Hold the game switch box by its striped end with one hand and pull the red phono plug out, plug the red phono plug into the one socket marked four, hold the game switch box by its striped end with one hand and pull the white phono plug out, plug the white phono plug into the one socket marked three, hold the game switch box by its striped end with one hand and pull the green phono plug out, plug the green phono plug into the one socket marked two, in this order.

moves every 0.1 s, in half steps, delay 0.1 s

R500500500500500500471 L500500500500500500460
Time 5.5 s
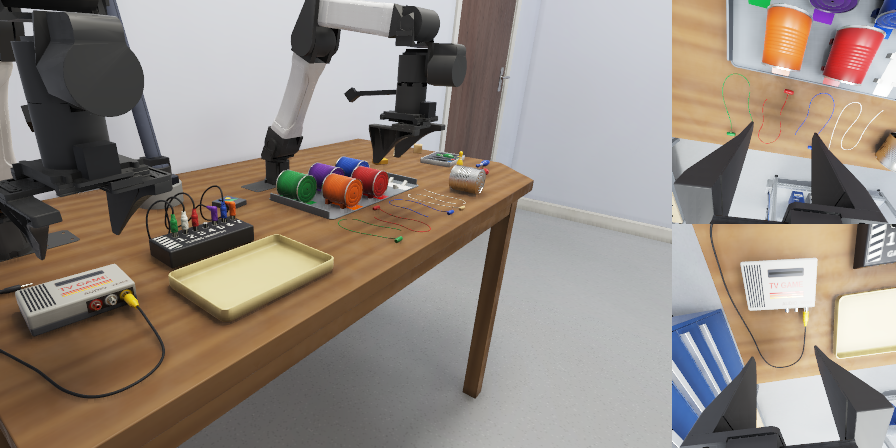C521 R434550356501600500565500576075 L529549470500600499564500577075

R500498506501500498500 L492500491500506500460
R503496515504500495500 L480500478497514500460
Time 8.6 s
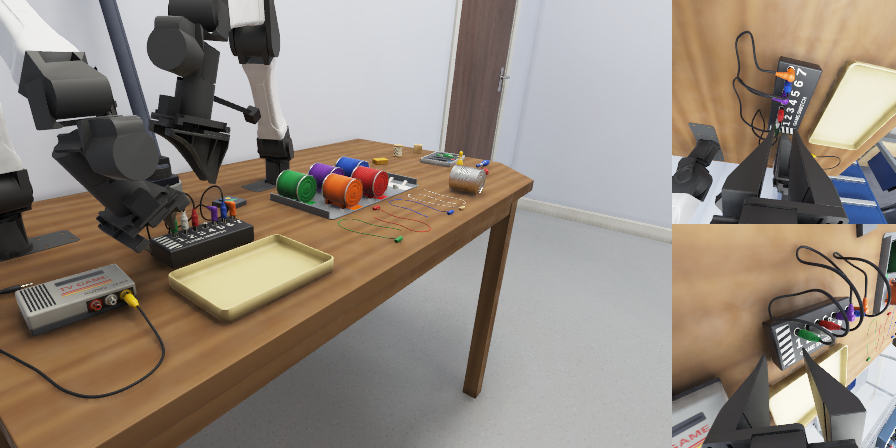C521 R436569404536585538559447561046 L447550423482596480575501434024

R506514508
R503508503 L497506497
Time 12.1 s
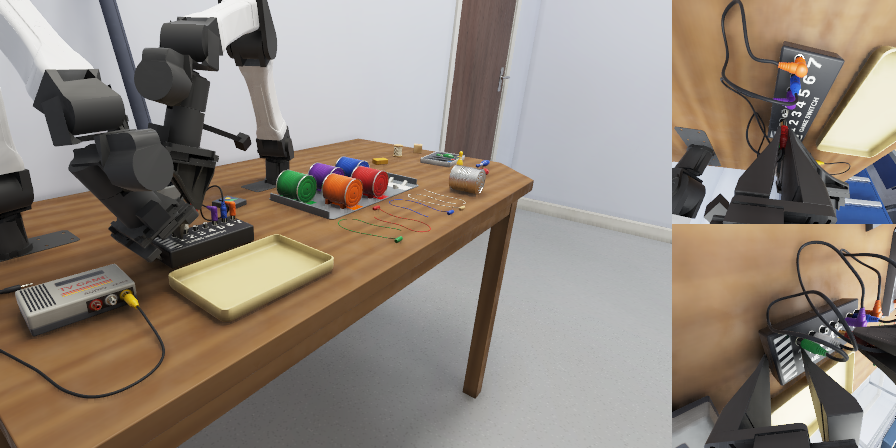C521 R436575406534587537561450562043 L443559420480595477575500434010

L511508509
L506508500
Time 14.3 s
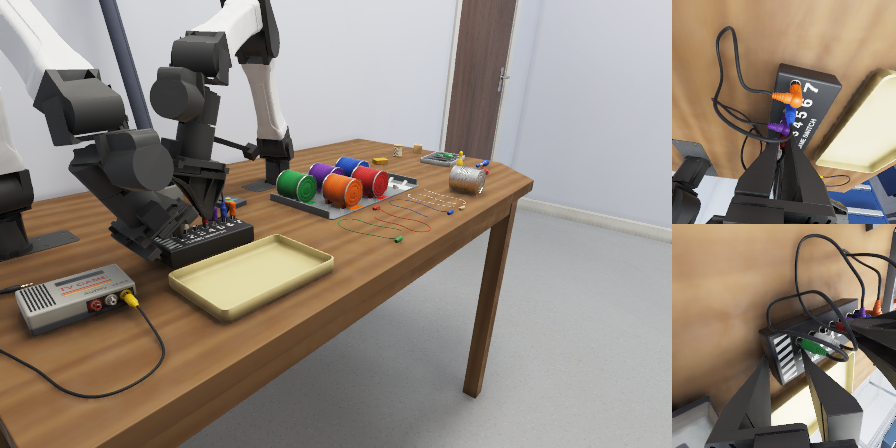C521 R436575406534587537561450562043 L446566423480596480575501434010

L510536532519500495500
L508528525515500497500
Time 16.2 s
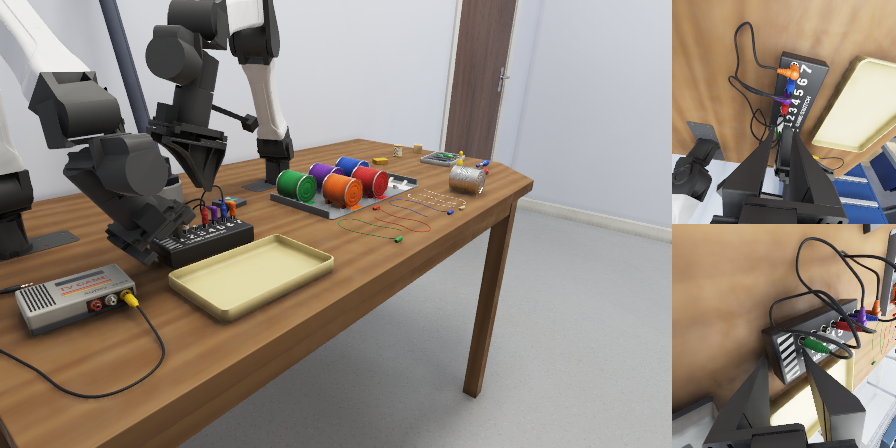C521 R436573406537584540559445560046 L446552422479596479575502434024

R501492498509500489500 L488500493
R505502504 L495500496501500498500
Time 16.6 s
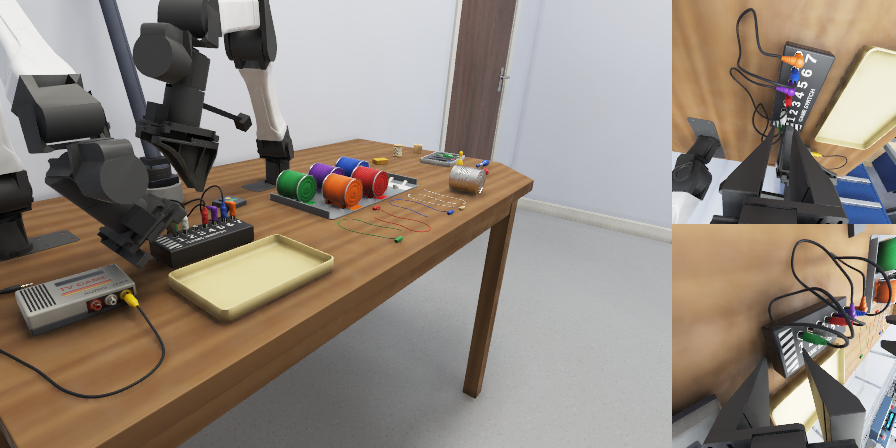C521 R436572405543579544555439556046 L443552420479596480575503434024

hold
hold
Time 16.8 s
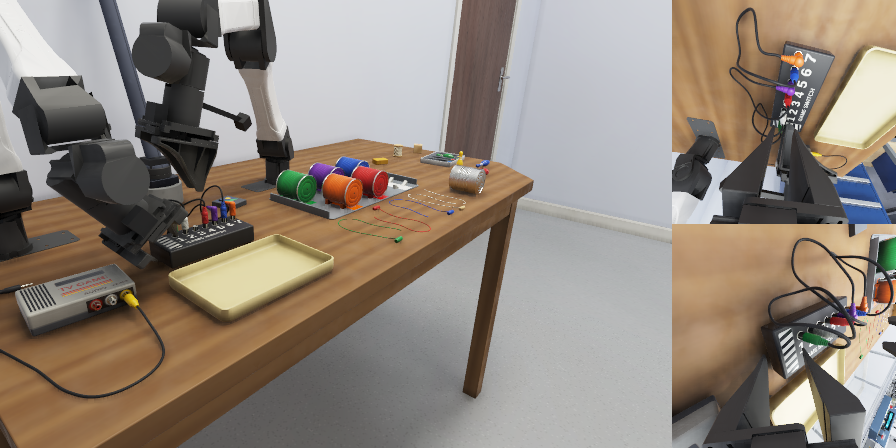C521 R437572405543579544555439556046 L443552420479596480575502434024

hold
R505504507503498500493 L495522496
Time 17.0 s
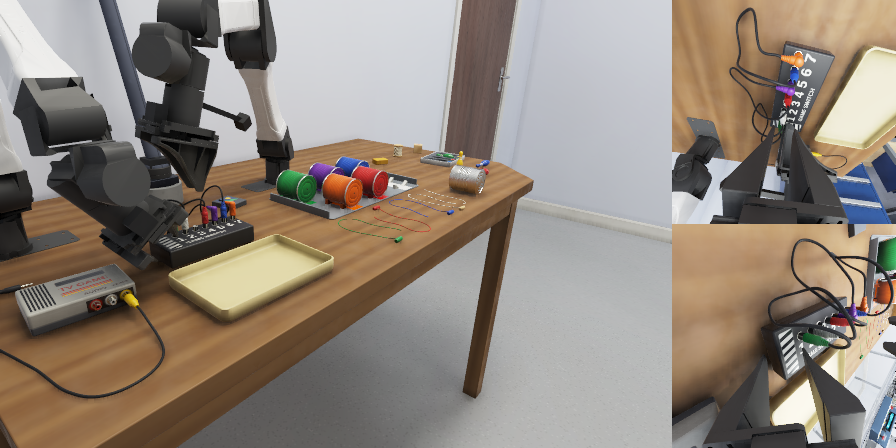C521 R437572405543579545555438556046 L443552420479596480575502434024

R505508509 L492542491501500496500
R503508505500498500500 L492556488
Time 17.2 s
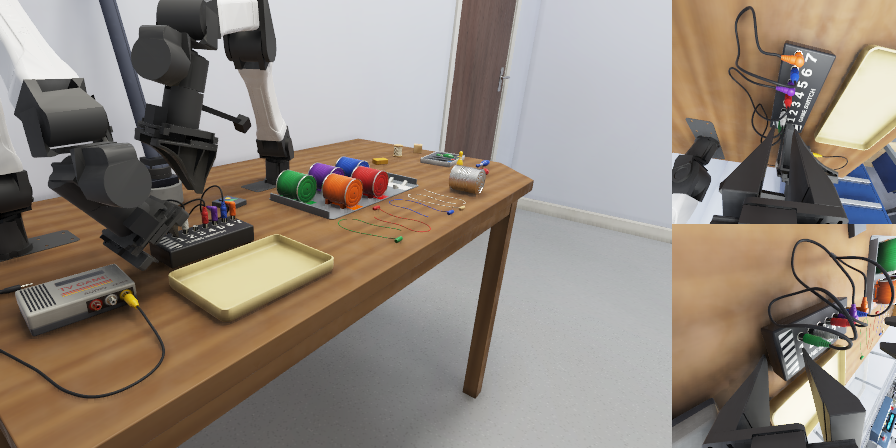C521 R437573406542579545555438556046 L443554420480596481575502434024

R500510497496500502500 L490554487
R493516489491500505500 L487548484
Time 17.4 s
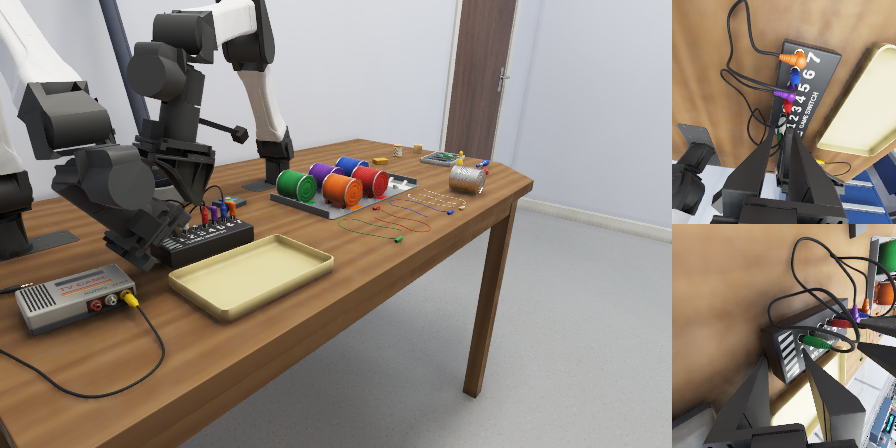C521 R437574406542579545555438556046 L442559418481596481575502434024

R488524480482500509500 L484538482
R479536469473498514497 L486526483
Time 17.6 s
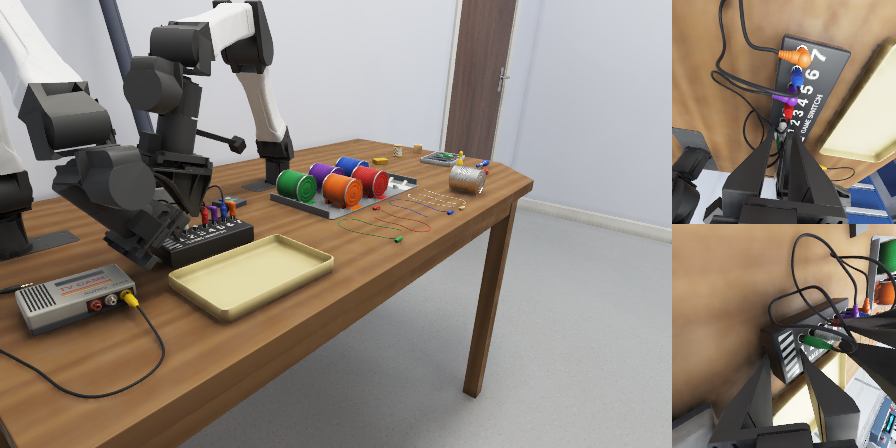C521 R437574406542579545555439557039 L441563417481596481575502434024

R472544458467498517500 L490516487
R467550452462496520500 L495508491497500500500
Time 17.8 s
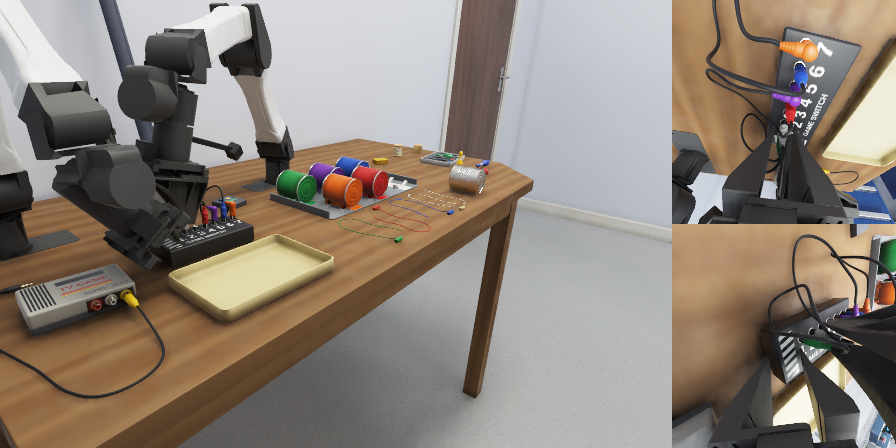C521 R437574406541580544555439557039 L439565416481596481575502434024

R464554446458496522496
R464554446458496522509
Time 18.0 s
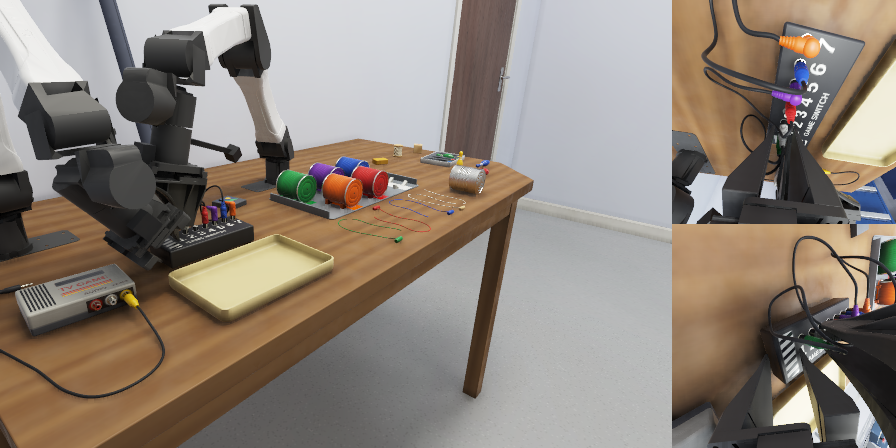C521 R437574405541580544555440557039 L439565415481596481575502433024

R464552446458496522490 L500500497
R464552446
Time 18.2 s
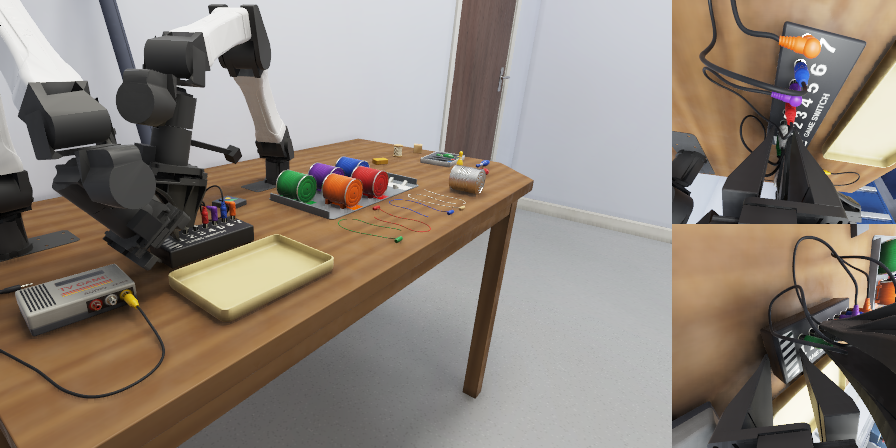C521 R437574405541580544556440558039 L439566415481596481575502433024

hold
R467554446458496519505
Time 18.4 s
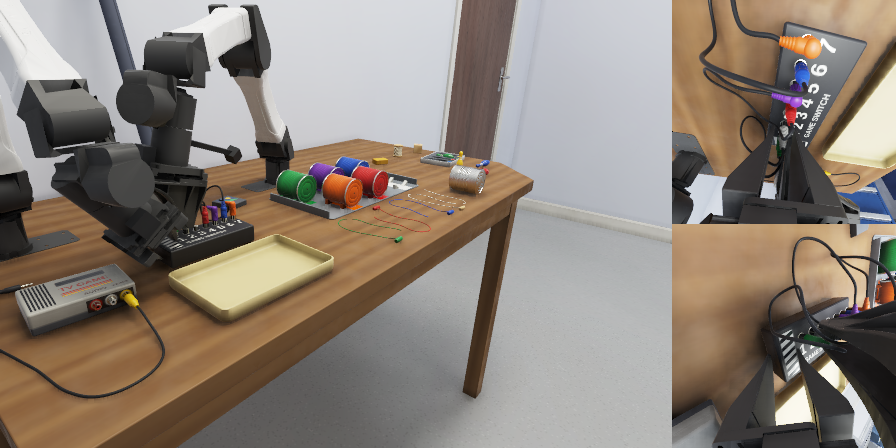C521 R436574405540580544556440557033 L439566416481596481575502433024

hold
hold
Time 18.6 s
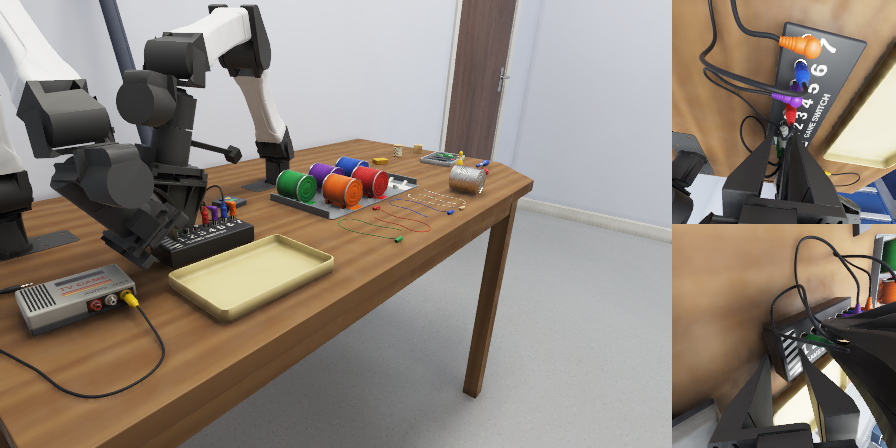C521 R436574405540581543556441558039 L439566416481596481575502433024

R500500500500500500500 L500500500500500500500
hold
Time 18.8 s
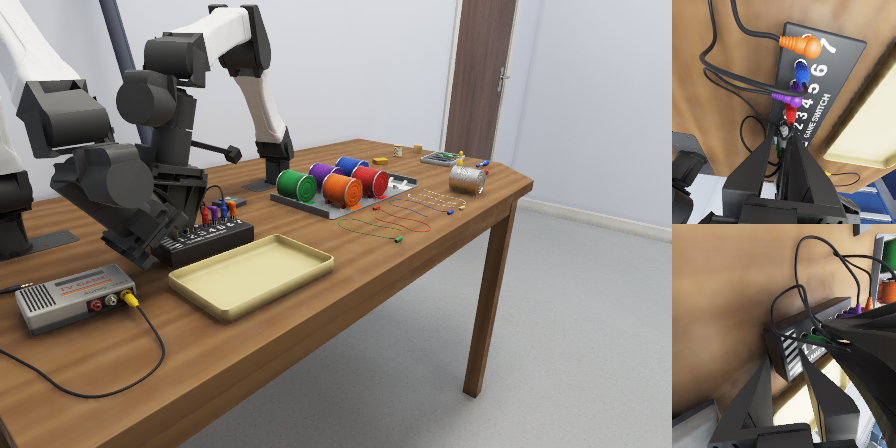C521 R436574405541580543556441558039 L439566416481596481575502433024

hold
hold
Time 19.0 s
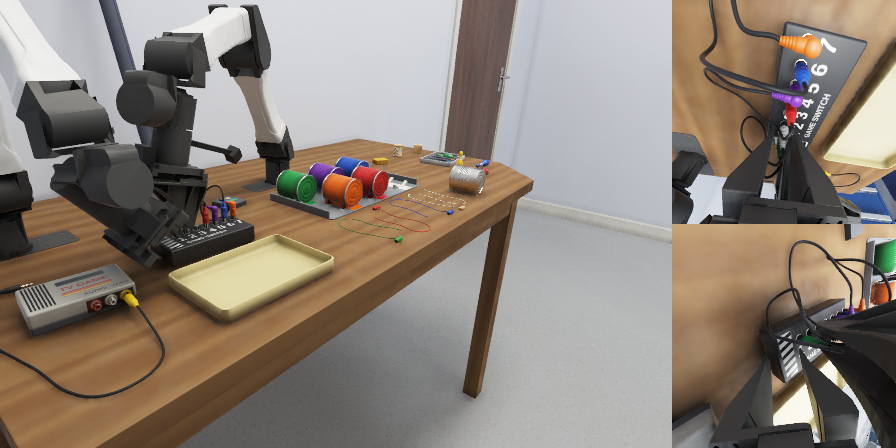C521 R437573406542578546555437555038 L439566416481596481575502433024

hold
R496514492491498505500 L500496497496500502500
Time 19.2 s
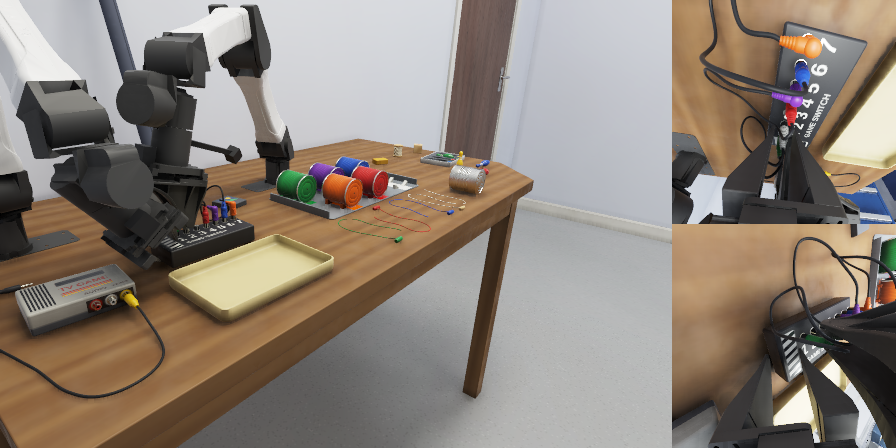C521 R437574406541579545556439556038 L439566416481596481575502433024

R496522489485498506500 L498494496495500503500
R490530481479498509500 L497494495
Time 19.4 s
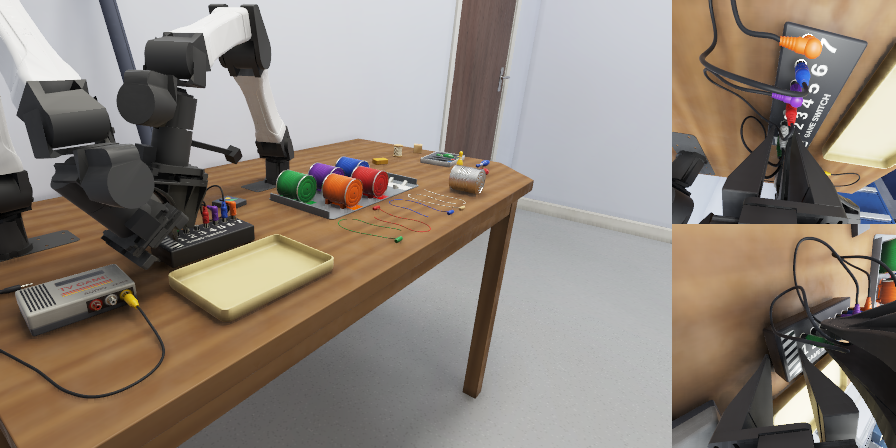C521 R437574406541580544556440557038 L439566416481596481575502434024

R482540472474498512500
R475550458465498517500
R468558447458498522500
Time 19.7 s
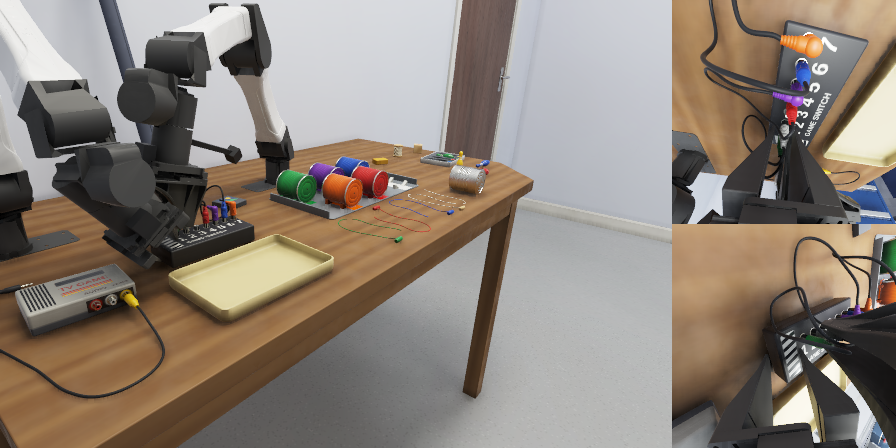C521 R437574406541580544556440558039 L439566416480596480575502434024

R464564441454498524500
R462566437450496526500
R463564435448496524500
hold
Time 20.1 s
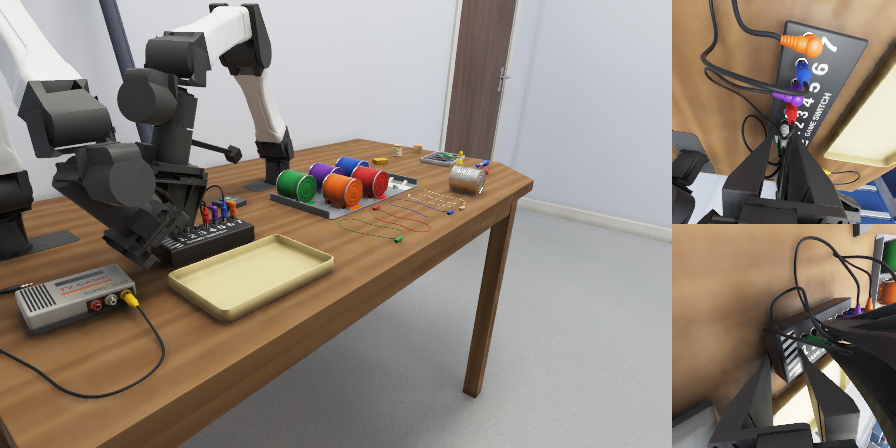C521 R436575406539581543557442558039 L439565416480596480575502434024

hold
R466560435449496523492 L498496496499500502476
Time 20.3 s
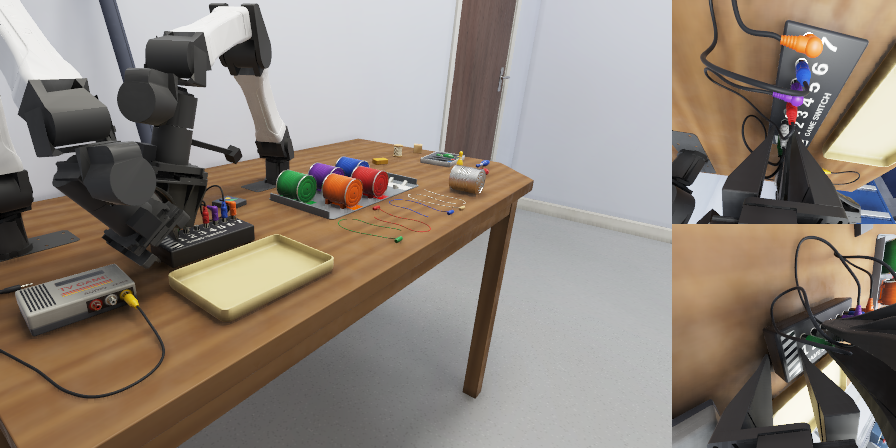C521 R436575406539581543557442558039 L439565416480596480575502434024

hold
hold
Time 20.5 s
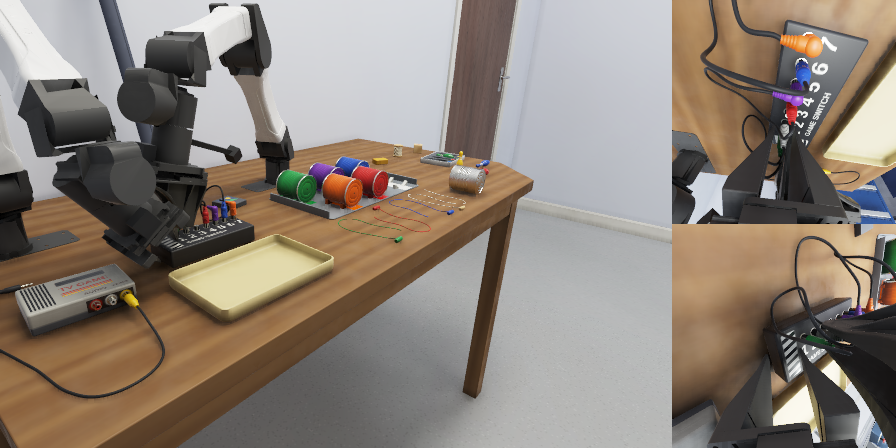C521 R436575406539581543556441558035 L439565415480596480575502434017

R463562432448496524494
hold
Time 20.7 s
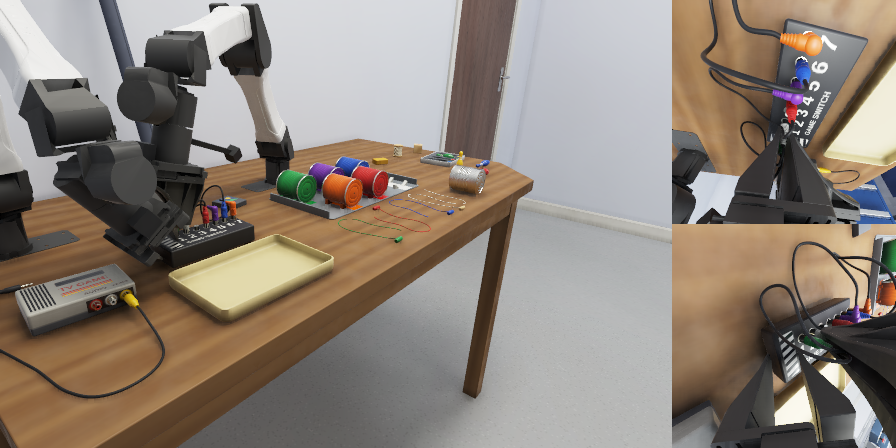C521 R436575406539581543557441558035 L439565415480596480575502434010

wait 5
L495484496496500502500
L495472496493500505500
L495460496
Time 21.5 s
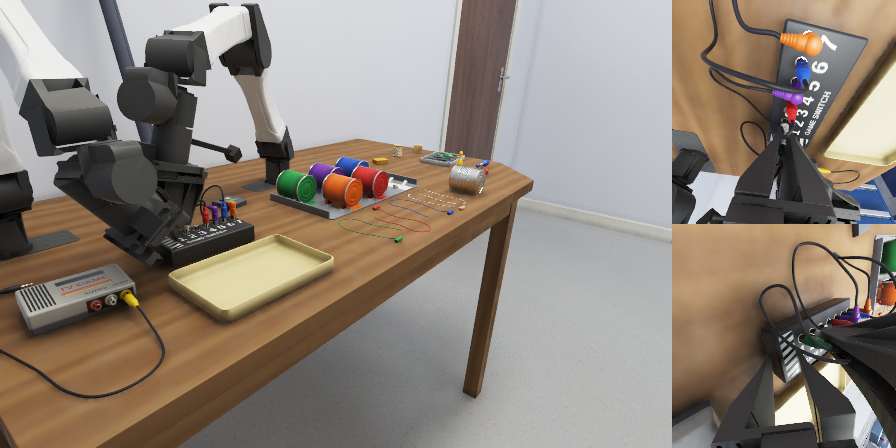C521 R436575406539581543557442558034 L439565415480596480575502434010

L493452499493500505500
L496454499493500505500
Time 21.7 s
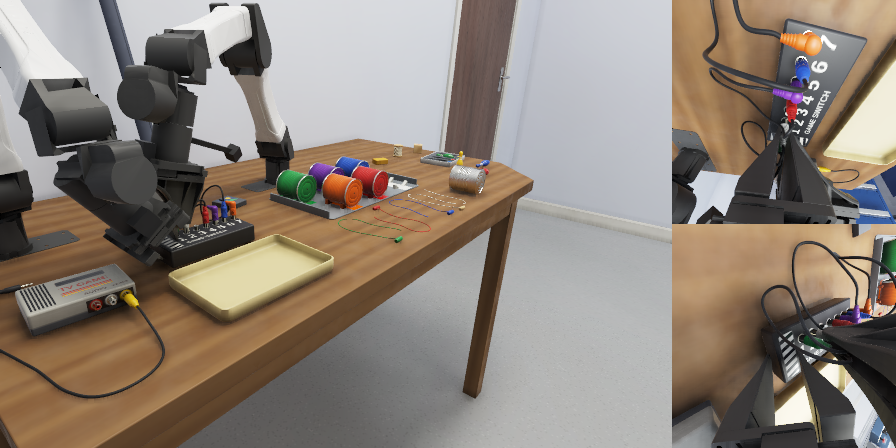C521 R436575406539581543557442558034 L439563415480596479575502434010

L497468500
L506492518
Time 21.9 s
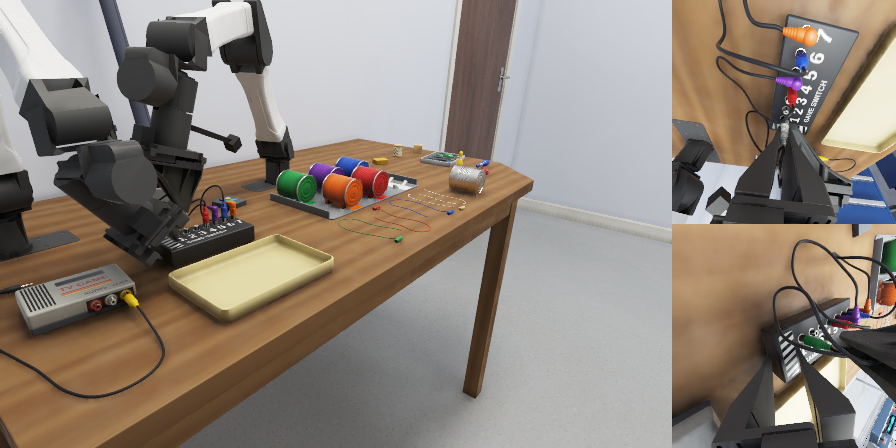C521 R436575406539581543557442558034 L439559415478595476575501433010

L513500532501502498500
L517506527
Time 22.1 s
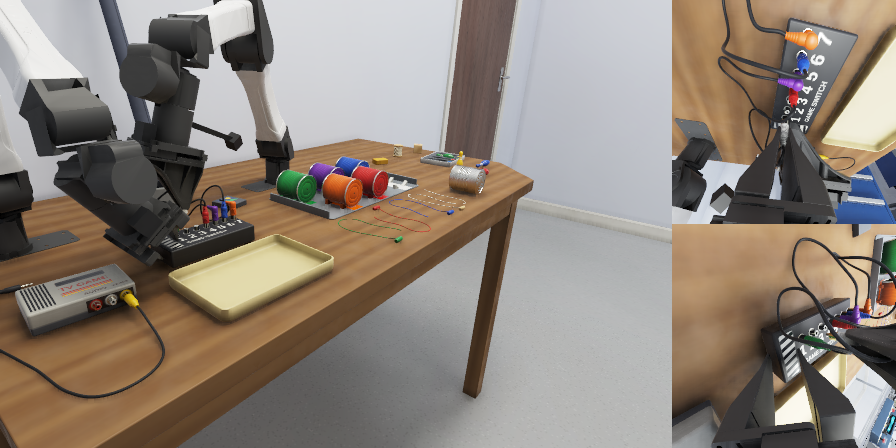C521 R436575406539581543557442558034 L440558417478595477575501434010

L514508509
L510506501497500500500
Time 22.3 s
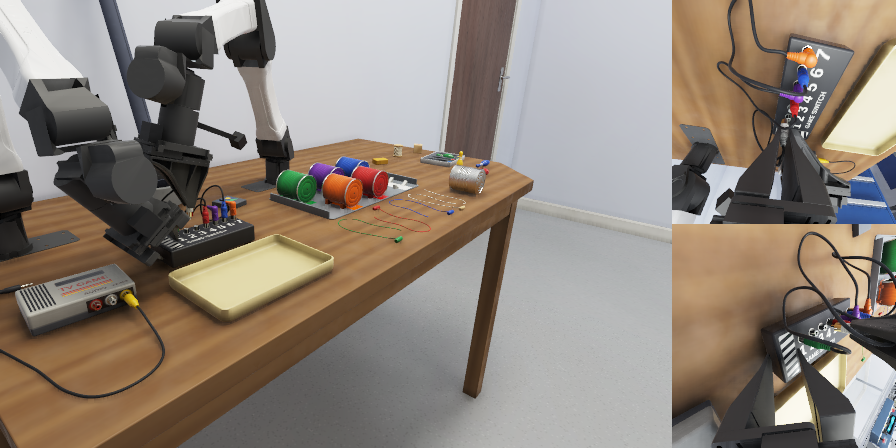C521 R436575406539581543557442558034 L441559419478595477574501433010

hold
hold
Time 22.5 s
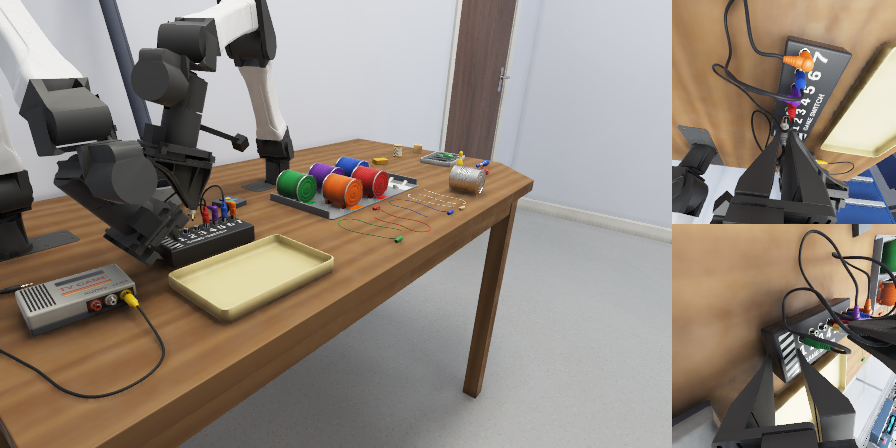C521 R436575406539581543557442558034 L442560419478595477574501433010

hold
hold
L507504498501500498500
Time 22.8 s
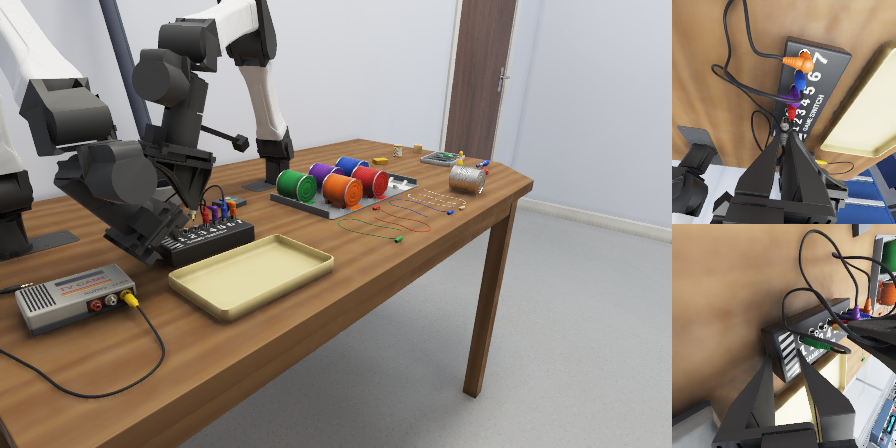C521 R436575406539581543557442558034 L442560419478595477574501433010

L511510496503498500500
L511516496506498500500
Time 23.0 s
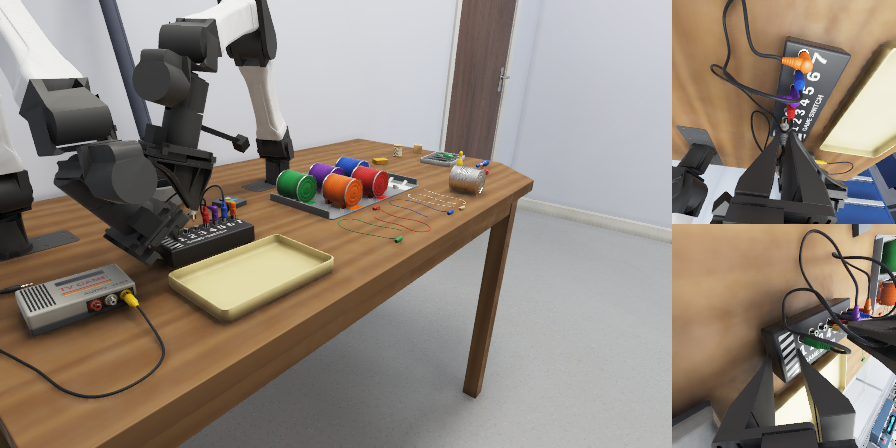C521 R436575406539581543557442558034 L442560419478595477575501434010

L507516498
L504512501
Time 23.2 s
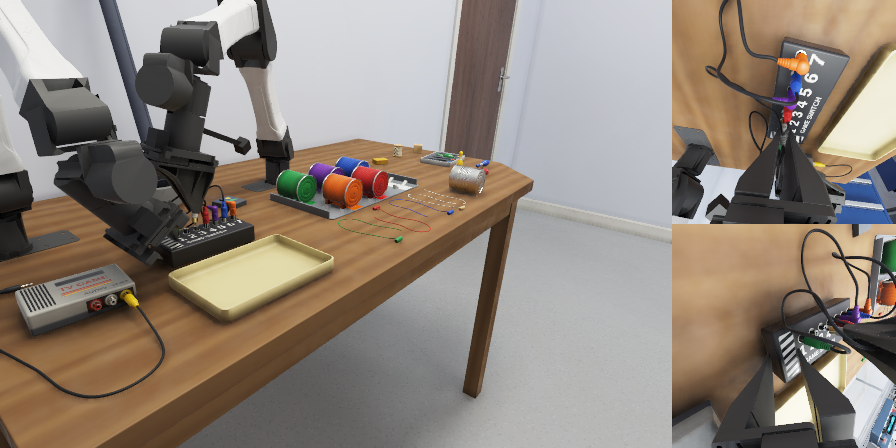C521 R436575406539581543557442558034 L443561419478595478575502434010

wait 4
L503496503500500497500
L503488505498500499500
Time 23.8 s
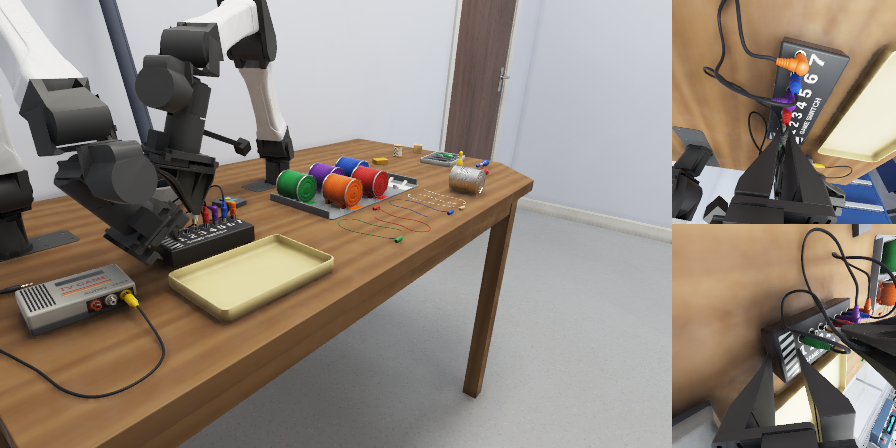C521 R436575406539581543557442558034 L443562418478595478575502434010

L504492508
L502500507501500498500
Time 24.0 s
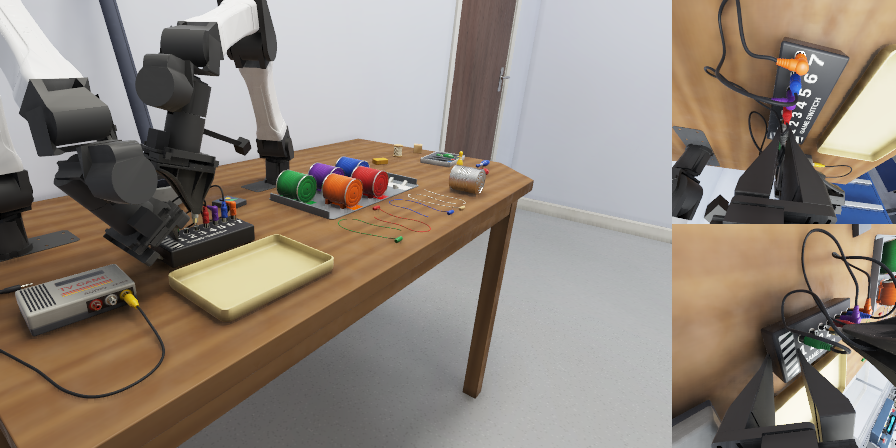C521 R436575406539581543557442558034 L443561419478595477575502434010

L503508503504500498500
L504512501
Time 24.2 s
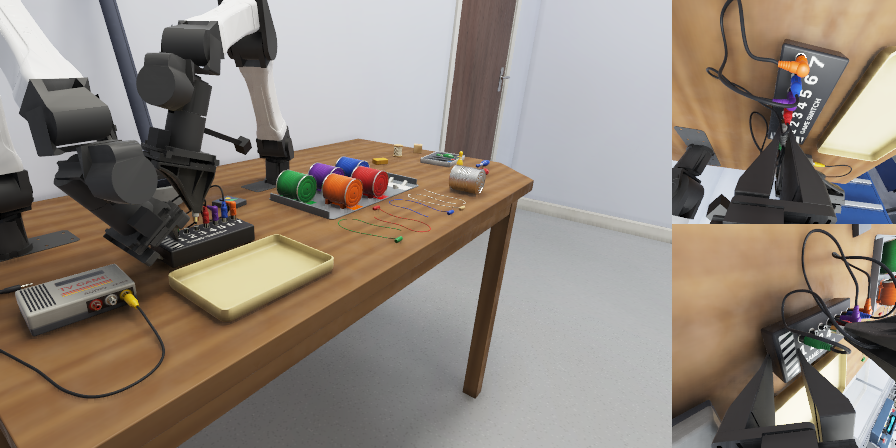C521 R436575406539581543557442558034 L443561419478595478575502434010

hold
hold
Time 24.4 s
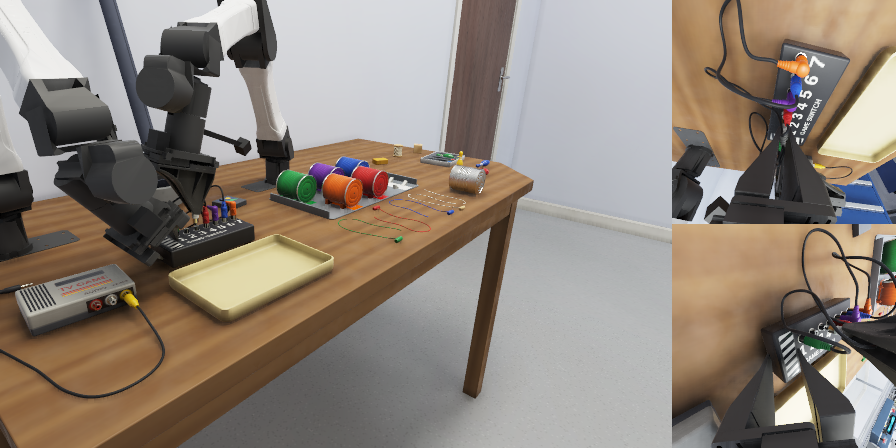C521 R436575406539581543557442558034 L443562419478595478575502434010

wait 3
L503516505505500497500
L505528509508500496500
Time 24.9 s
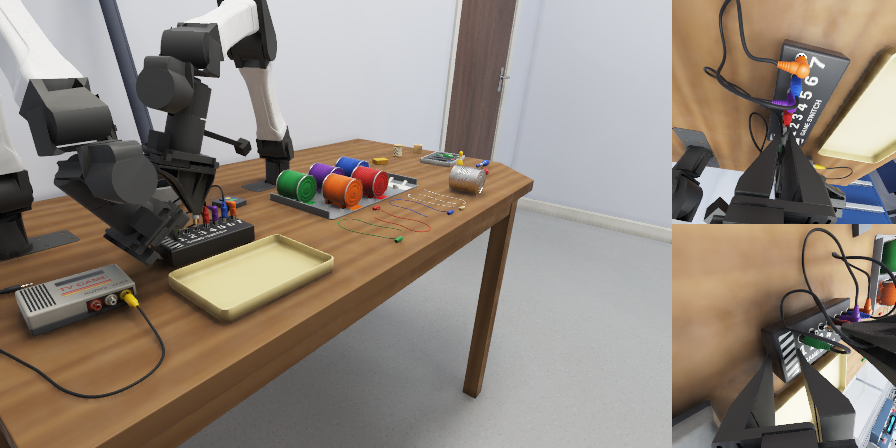C521 R436575406539581543557442558034 L443562419478595478575502434010

L508532512508500496500
L509534518511500496500
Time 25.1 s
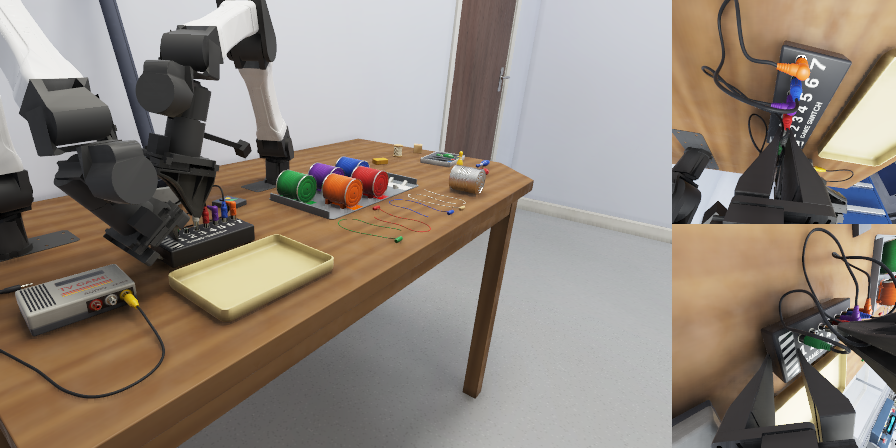C521 R436575406539581543557442558034 L443564419479596479575503434010

L510534522512500495500
L511538527515500494500
